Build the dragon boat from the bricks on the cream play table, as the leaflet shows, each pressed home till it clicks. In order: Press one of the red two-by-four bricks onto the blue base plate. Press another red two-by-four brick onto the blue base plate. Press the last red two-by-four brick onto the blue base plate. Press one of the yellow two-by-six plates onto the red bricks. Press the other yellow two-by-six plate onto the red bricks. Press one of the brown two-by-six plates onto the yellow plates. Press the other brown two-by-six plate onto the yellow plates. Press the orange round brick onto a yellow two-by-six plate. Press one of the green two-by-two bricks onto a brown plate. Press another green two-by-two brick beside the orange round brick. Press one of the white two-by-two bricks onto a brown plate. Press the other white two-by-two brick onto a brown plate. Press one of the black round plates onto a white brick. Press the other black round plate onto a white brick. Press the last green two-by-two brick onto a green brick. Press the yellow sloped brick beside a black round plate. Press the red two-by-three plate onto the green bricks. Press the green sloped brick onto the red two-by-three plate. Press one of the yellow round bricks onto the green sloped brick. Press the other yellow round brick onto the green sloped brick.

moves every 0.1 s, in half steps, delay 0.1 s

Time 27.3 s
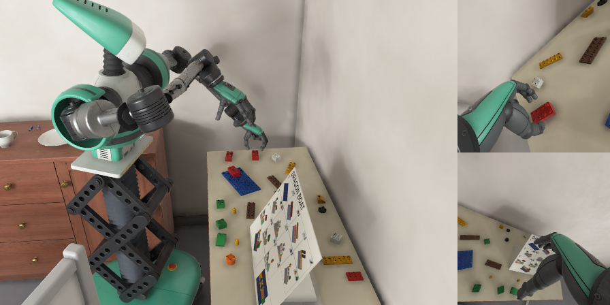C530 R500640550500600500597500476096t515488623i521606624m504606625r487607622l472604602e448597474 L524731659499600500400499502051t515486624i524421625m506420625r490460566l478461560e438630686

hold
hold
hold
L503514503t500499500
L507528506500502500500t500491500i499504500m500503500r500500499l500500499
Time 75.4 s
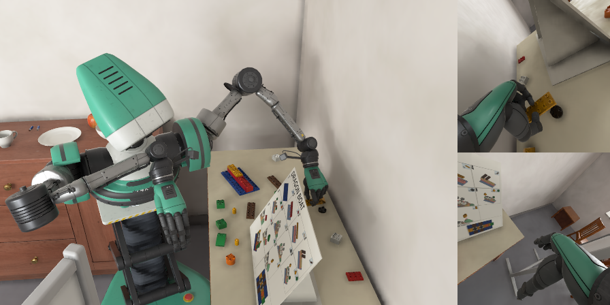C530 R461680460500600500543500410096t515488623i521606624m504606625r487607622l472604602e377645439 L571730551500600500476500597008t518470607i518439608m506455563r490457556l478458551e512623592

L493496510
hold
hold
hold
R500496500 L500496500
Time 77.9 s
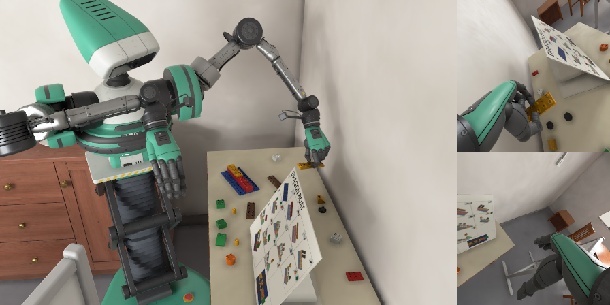C530 R461640460500600500543500410096t515488623i521606624m504606625r487607622l472604602e370601451 L570689553500600500476500597008t518470607i518439608m506455563r490457556l478458551e513582598

hold
R500498497
hold
hold
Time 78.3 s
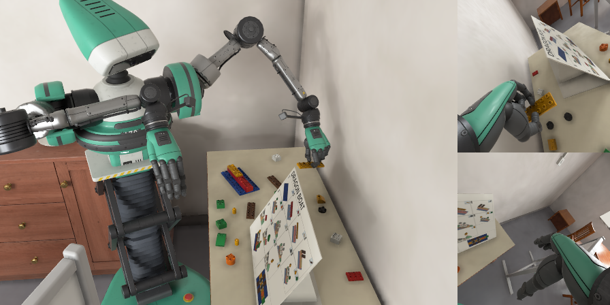C530 R461640460499600501543501410096t515488623i521606624m504606625r487607622l472604602e370600452 L570690553500600500476500597008t517470607i519439608m506455563r490457556l478458551e513580598

L500498503501500502500 B500500501
L501498502 B498499508
Lt499497498i500506497 B494497520
Lt499499498i500505497m500500501r500500501l501501501 B491495533
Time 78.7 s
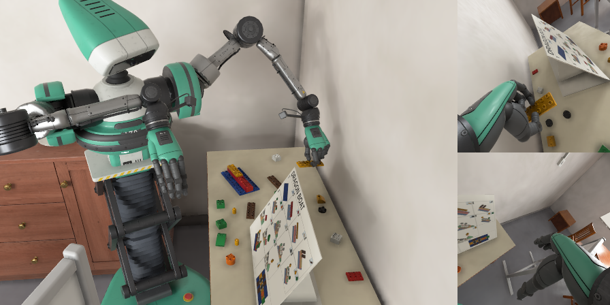C530 R463640462499600501545501411096t515488623i521606624m504606625r487607622l472604602e372599451 L569690558499600501473499596008t517470607i518439608m506455563r490457556l478458551e511580601

Lm500500502r500501502 B488493545
Lt500498498m500500503r500501502l501501502 B485492555
B483490564
B482489570
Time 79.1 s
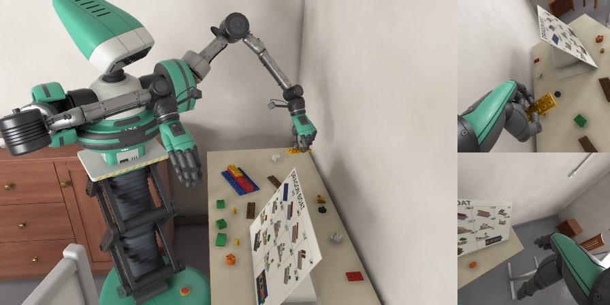C530 R471640476499600500559501419096t515488623i521606624m504606625r487607622l472604602e383599451 L560690589499600500458499591008t517470607i518439608m506455566r490458558l479459553e496580621

B481488574
B480488575
L497498499 B480489574
Lt500497498i501506497m500500499 B482489570
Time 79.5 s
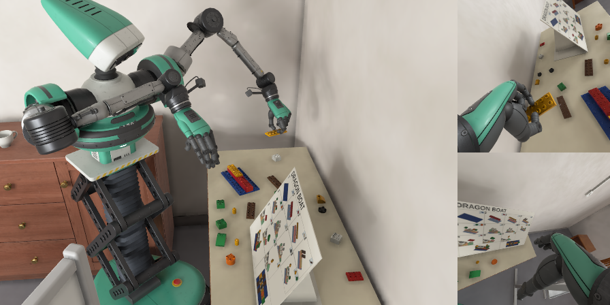C530 R477640498499600500576501435096t515488623i521606624m504606625r487607622l472604602e398599454 L539689627499600500438500579008t517470607i518439608m506455566r490458558l479459553e469580645

Ll500500499 B483490565
Lr500499499 B485491557
R500500498 Lm500500499l500499499 B488493547
B491495536
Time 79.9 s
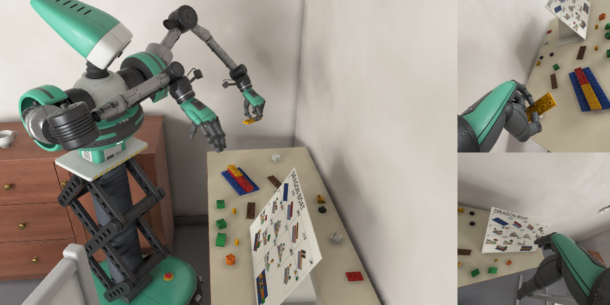C530 R479640514499600500585500447096t515488623i521606624m504606625r487607622l472604602e407599457 L519689651499600500427500568008t517470607i518439608m506455565r490458558l478459552e450580656

B493497523
Lt500496497m500500499r500500499 B497498510
Ll500500499
hold
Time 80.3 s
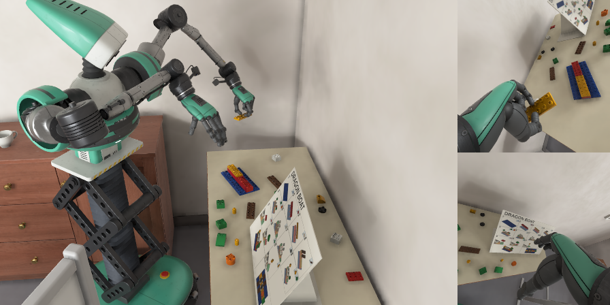C530 R479640520500600500588500453096t515488623i521606624m504606625r487607622l472604602e411599459 L511689659500600500423500564008t517470607i518439608m506455564r490457557l478458552e440580661

Li501507497m500500499
Lr499499499
hold
hold
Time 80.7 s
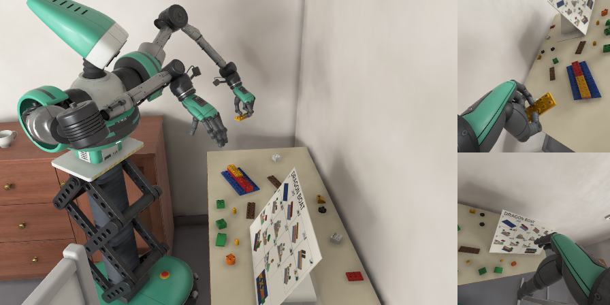C530 R479640519499600500588501452096t515488623i521606624m504606625r487607622l472604602e411599459 L511689659499600500423499564008t517470607i518439608m506455563r490457556l478458551e440580661

hold
hold
L506508490500496500500i502508496
L514518478500492500500
